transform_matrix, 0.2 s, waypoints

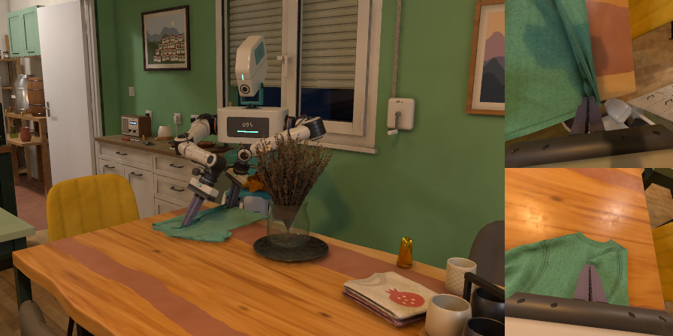R 637 -110 787, 31 -38 -87, -54 -82 17, 3. L 341 -22 785, -18 -30 -94, -50 -80 35, 4. Base. Camera 2194 561 1342, -95 -25 -20, -25 97 0
right matrix: 0.784 -0.541 0.305 0.637 -0.419 -0.824 -0.382 -0.110 0.458 0.172 -0.872 0.787; gripper: 0.003
left matrix: 0.849 -0.496 -0.182 0.341 -0.528 -0.796 -0.297 -0.022 0.003 0.348 -0.937 0.785; gripper: 0.004
base: 0.000 0.000 0.000

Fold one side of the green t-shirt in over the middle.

right matrix: 0.776 -0.544 0.321 0.639 -0.427 -0.826 -0.368 -0.107 0.465 0.148 -0.873 0.786; gripper: 0.015
left matrix: 0.849 -0.507 -0.146 0.342 -0.528 -0.815 -0.240 -0.020 0.003 0.281 -0.960 0.785; gripper: 0.015
